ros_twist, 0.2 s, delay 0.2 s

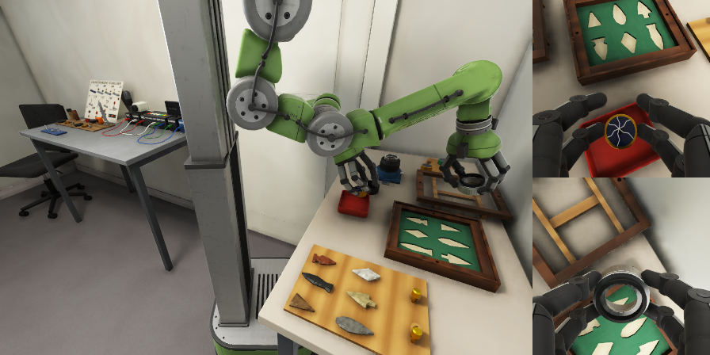R 567 -175 133, 34 2 -94, 51 -84 17, 39, tips 19 -27 146, 18 28 146, -18 28 146, -18 -27 146. L 333 -105 83, 43 -43 -79, -70 -71 0, 30, tips 18 23 147, 18 -23 147, -18 -24 147, -18 24 147. Base. Camera 78 -710 459, -5 87 -49, 100 3 -4

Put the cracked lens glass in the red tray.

right_twist: {linear: {x: 0.000, y: 0.000, z: 0.000}, angular: {x: 0.00, y: 0.00, z: 0.00}}
right_gripper: {position: 0.024}
right_thumb: {thumb_x: 0.000, thumb_y: 0.005, thumb_z: 0.000}
right_index: {index_x: 0.000, index_y: -0.005, index_z: -0.005}
right_middle: {middle_x: 0.000, middle_y: 0.000, middle_z: 0.000}
right_ring: {ring_x: 0.000, ring_y: 0.005, ring_z: 0.000}
left_twist: {linear: {x: 0.000, y: -0.003, z: -0.085}, angular: {x: 0.00, y: 0.00, z: 0.00}}
left_gripper: {position: 0.030}
left_thumb: {thumb_x: 0.000, thumb_y: 0.000, thumb_z: 0.000}
left_index: {index_x: 0.000, index_y: 0.000, index_z: 0.000}
left_middle: {middle_x: 0.000, middle_y: 0.000, middle_z: 0.000}
left_ring: {ring_x: 0.000, ring_y: 0.000, ring_z: 0.000}
cmd_vel: {linear: {x: 0.000, y: 0.000}, angular: {z: 0.00}}
